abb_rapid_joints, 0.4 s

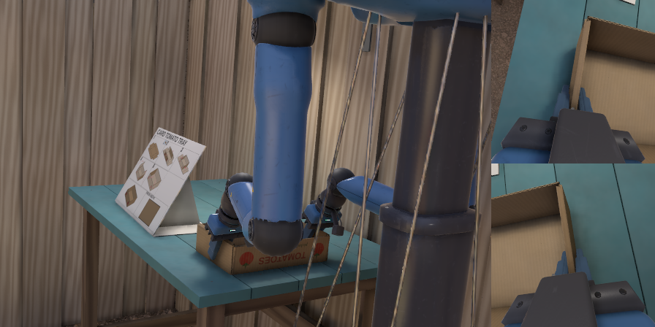R joints -12 -14 111 -4 -67 10, 455 -149 34, 51 5 -86, 5 -100 -2, 14. L joints -17 -14 112 -9 -69 21, 444 138 31, 50 0 -86, 4 -100 3, 17. Torso joints 716. Base. Camera -868 796 527, 86 -48 -17, -47 -88 7
T_ROB_R: MoveAbsJ [-12.2,-13.7,111.4,-4.0,-67.2,10.3], vmax, fine, tool0;
T_ROB_R: g_MoveTo 14.0;
T_ROB_L: MoveAbsJ [-16.7,-14.4,111.7,-8.7,-68.6,20.5], vmax, fine, tool0;
T_ROB_L: g_MoveTo 17.3;
Set_torso [716.3];
Set_base [0.0,0.0,0.0];

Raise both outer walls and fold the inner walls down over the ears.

T_ROB_R: MoveAbsJ [-12.6,-13.0,109.6,-5.5,-67.2,10.8], vmax, fine, tool0;
T_ROB_R: g_MoveTo 0.0;
T_ROB_L: MoveAbsJ [-17.4,-13.7,110.4,-10.4,-68.9,21.4], vmax, fine, tool0;
T_ROB_L: g_MoveTo 0.0;
Set_base [-0.1,0.0,0.0];
